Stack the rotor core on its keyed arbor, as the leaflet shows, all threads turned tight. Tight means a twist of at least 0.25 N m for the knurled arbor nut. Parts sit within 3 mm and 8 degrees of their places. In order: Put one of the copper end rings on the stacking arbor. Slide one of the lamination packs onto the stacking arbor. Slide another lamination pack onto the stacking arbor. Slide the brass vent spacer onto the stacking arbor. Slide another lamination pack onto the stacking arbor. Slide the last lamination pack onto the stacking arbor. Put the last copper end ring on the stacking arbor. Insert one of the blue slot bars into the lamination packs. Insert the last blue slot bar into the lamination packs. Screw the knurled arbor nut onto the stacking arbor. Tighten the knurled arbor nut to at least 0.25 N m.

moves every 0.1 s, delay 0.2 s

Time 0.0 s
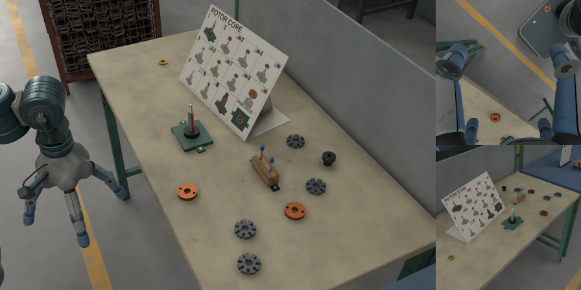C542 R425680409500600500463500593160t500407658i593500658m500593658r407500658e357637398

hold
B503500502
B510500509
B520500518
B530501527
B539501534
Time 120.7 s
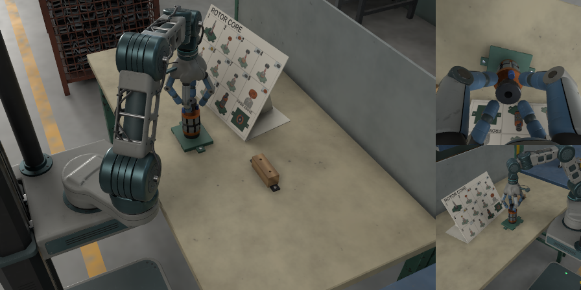C542 R477713541500600501502499600052t500464657i535500657m500536657r465500657e458632473

R500500500500444499500
R500500500500444499500
R499499500500444500500
R500500500500444500500
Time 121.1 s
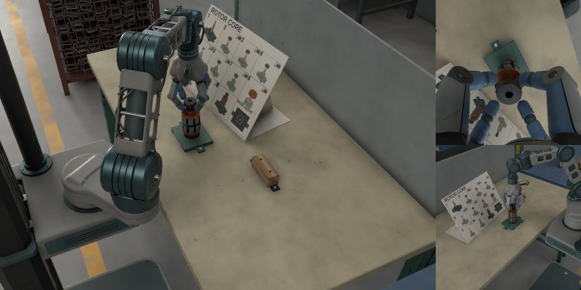C542 R477713541500600500427500568052t500464657i535500657m500536657r465500657e458632473

R500500500500444499500e498501499
R500500500500444499500
R500500500500451500500
R500500501500460500500
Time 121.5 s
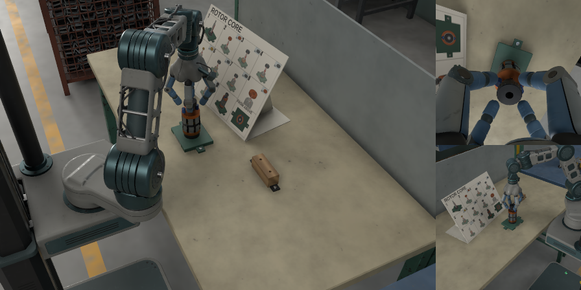C542 R477713541500600500400500491052t500464657i535500657m500536657r465500657e458631473

R500500500500476500500
R500499499500491500500
hold
R500500500
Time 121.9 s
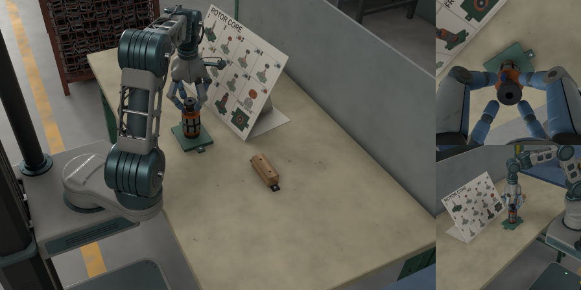C542 R477713541500600500422500438052t500464657i535500657m500536657r465500657e459630473

Rt500503500i497500500m500497500r504500500
R500500500500501500500t500509500i496500500m500491500r505500500
R500500500500502500500t500506500m500496500r505500500
R500500500500504500500t500504500i496500500m500496500r505500500
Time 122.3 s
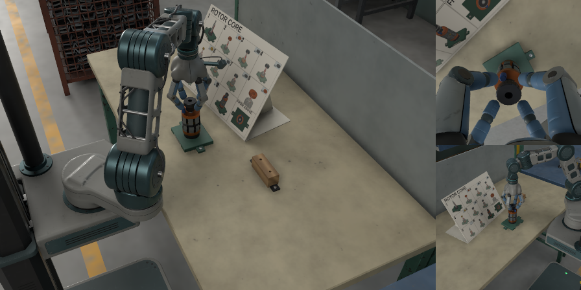C542 R477713541500600500422500437049t500466657i534500657m500534657r466500657e459630473

R500500500500505500500t500503500i496500500m500496500r505500500
R500500500500510500500i496500500
R500500500500518500500t500501500i499500500m500499500
R500500500500533500500t500505498i491500497m500490496r510500496
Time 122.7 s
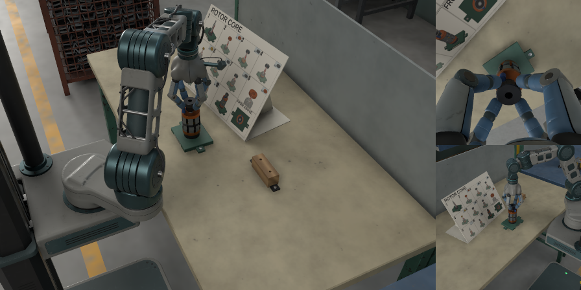C542 R477713541500600500418500442037t500473657i529500657m500528657r472500658e459630473

R500500500500548500500t500510495i484500493m500483492r517500492e498503500
R500500500500556500500t500512494i481500491m500480490r520500490
R500500500500557500500
R500499500500557500500t500513494i479500490m500478489r522500489
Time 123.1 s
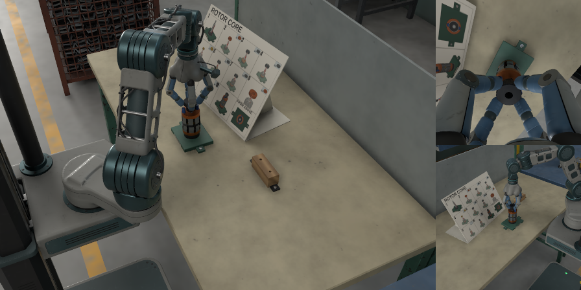C542 R477713541500600500401500484034t500474656i527500657m500527657r474500657e458631473

R500499500500557500500t500515493i476500488m500475487r525500487
R500499500500557500500t500516492i475500487m500474486r526500486e499504500
R500499500500557500500
R500499500500557500500
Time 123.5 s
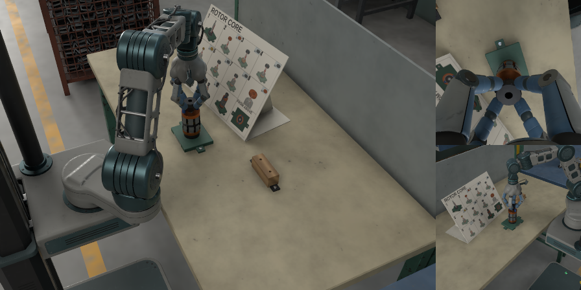C542 R477713541500600500430500571032t500475656i526500656m500526656r475500657e458631473

R500499501501557500500
R500499501501557500500
R500499501500557501500e499505500
R500499501500557501500
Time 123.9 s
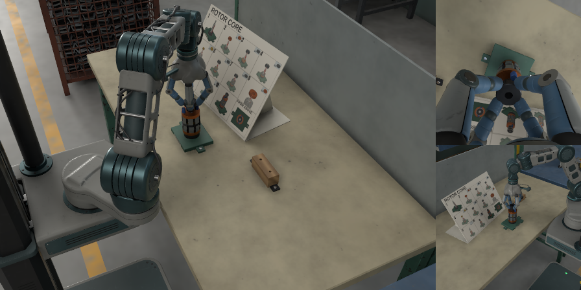C542 R477713541501600500507500600032t500475656i526500656m500526656r475500657e458632473

R500499501501557500500
R500499501501557500500
R500499501500557500500
R501499501500557500500e498505500
